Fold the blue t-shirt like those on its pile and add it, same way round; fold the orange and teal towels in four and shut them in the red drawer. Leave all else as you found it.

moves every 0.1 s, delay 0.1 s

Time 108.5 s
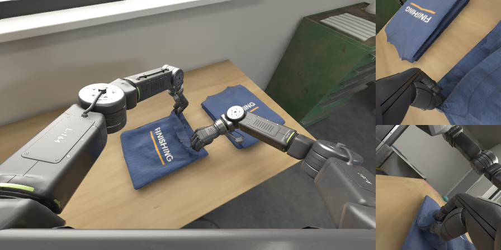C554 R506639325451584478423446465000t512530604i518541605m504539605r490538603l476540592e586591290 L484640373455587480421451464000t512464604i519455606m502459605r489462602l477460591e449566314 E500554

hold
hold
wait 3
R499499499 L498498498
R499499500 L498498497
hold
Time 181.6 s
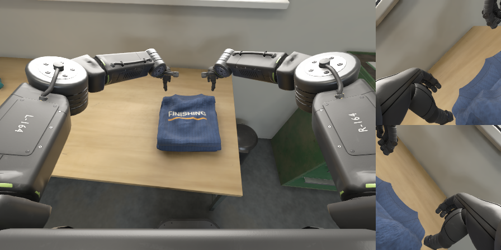C554 R526618400501600500486500599047t513510605i517569606m503569605r490567602l477567593e565548314 L474618401499600500487499401048t513492605i517432605m504431606r489431602l477429592e432551316 E500554

R497485505t500498500m500501500 L502485505492501500500t500502500
Ri500503500l500502500 Lt500495499i500504499m500502499
Rm500501500 L500497498t500500499i501500500m500500499
Lt500497500i500501500m500501500
L500499497500500500500t500501500i500498500m500499500
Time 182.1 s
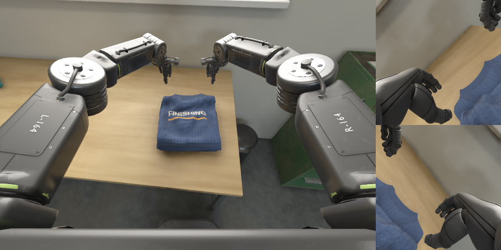C554 R525613402501600490485510598045t513511605i517569605m503569605r490569602l477571592e556550315 L475613403498599490486490401045t513490604i518433605m504432605r489431602l477429592e442552316 E500554

hold
R501502498 L500501497m500499500
R500508497e495512501 L499508497e506510501
R500517497e494520500 L499517498e508518500
R500523497e493525500 L499523498e507524500
R500525498e494527500 L500525498e507526500
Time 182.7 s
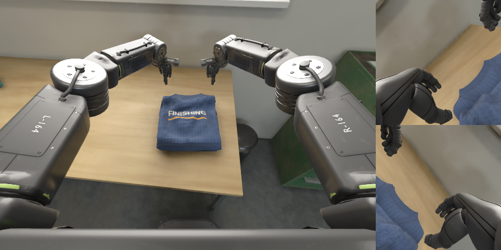C554 R525614402502600490485510598046t513511605i517569605m503569605r490569602l477571592e556551315 L475614403499599490486490402046t513490605i518432605m504431605r489431602l477429592e443553316 E500554

R500525498e495528500 L500525497e504527500
R500521497e496526500 L500521497e503525501
R500514497e498521500 L500514497e501521500
hold
hold
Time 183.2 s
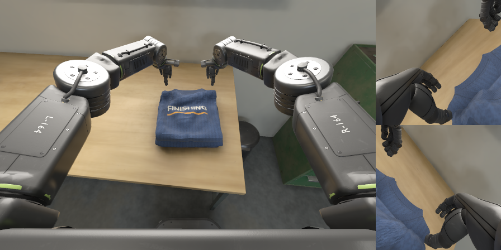C554 R525615402502600490485510598046t513511605i517569605m503569605r490569602l477571592e556551315 L475615403499599490486490402046t513490605i518432605m504431605r489431602l477429592e443553316 E500554

hold
hold
R500500494499501500500t500498500i500501500m500501500r500502500l500501500 L500500494499500500500t500501500i500498500m500498500r500498500l500498500
R500501490498502500500t500492500i500507500m500507500r500507500l500504500 L500500490498499500500t500507500i500493500m500493500r500493500l500493499
R500502485497503500500t500493500l501505500 L500502484497498500500l500494499
R500503481496505499500 L500503480496498501500
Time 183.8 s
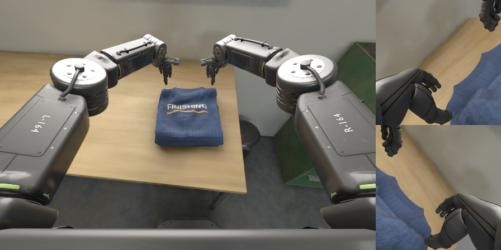C554 R525614401501599489485511598050t513508605i517571605m503570605r490571602l477573592e557550315 L475614402499599489486489402050t513492605i518429605m504429605r489428602l477426592e442552316 E500554

R499505478495505499500l500502499 L500505477496497501500
R499507478495506499500 L501507477495497500500
R499510481494507499500 L501510480494496500500
R499514484494507500500 L501513483494496500500
R500517488495505500500 L500517488495497501500
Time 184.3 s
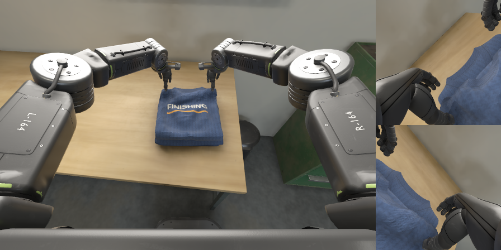C554 R524616394501599483493517598059t513503605i517575605m503575605r490575602l477574592e561547315 L475616395498599483490483402060t513497605i518425605m504424605r489424602l477423591e436549316 E500554

R500520491 L500520492
R500521494 L500521494
R500521496 L500521496
R500518497 L500518497e509511500
R500514498e491510501 L500515497
